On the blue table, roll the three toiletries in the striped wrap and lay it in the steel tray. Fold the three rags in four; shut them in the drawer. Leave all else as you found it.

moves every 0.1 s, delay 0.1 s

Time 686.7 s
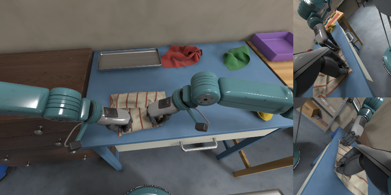C554 R510616307499600503401499511000t515537625i521553626m504550626e604567288 L478616300500600503405501470000t515461625i522445625m505448625e390538281 E494554

Rt501506499 Lt500493499m500505499
Rt501506498i499494498m500497498 Lt501495499m500502499
Rt501512496i499490496m501495497 Lt501491497i499504499m500504498
Rt502517494i499487495m501493497 Lt502485495i499508498m500506497
Lt502483493i499509496m500507496
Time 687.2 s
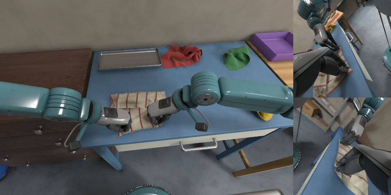C554 R510616307499600503401499511000t515538625i521551626m504548626e604567288 L478616300500600503405501470000t515459625i521445625m504449626e390538281 E494554

hold
Rt501518494 Li499509497
Lt502483494m501506497
hold
R501502500498501499500i497488495 L499501501499500500500
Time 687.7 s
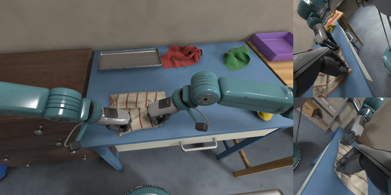C554 R510616307499600504401499511000t515538625i523550626m504547626e604567288 L478616300500600503405501470000t515459625i521446625m504450625e390538281 E494554

R501501501497501500500 L499500502498500500500
R500498502496500500500m500494496 L499497502497500499500
R500495502496500500500 L499494502496500499500
R499493502496500500500 L499493503495500499500
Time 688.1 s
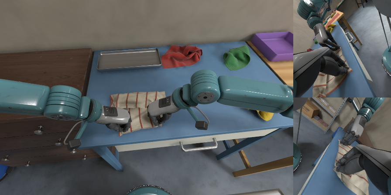C554 R510615307500600500401500512000t515538625i524549625m504547626e604567289 L478615300500600500404500470000t515459625i521446625m504450626e390536281 E494554

R500494502496500501500 L500493503496500499500
R500495502496500501500 L500494502497499499500
R500496502497501500500 L500495501498499499500
hold
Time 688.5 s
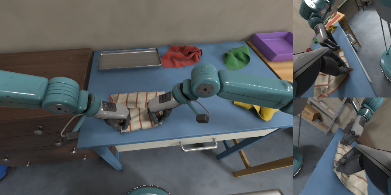C554 R510613308499600494401500512000t515538625i524549625m504547625e604566290 L478612301502600495405500470000t515459625i521446625m504450626e391532281 E494554

R500500500 L500500501499500500500
hold
hold
hold
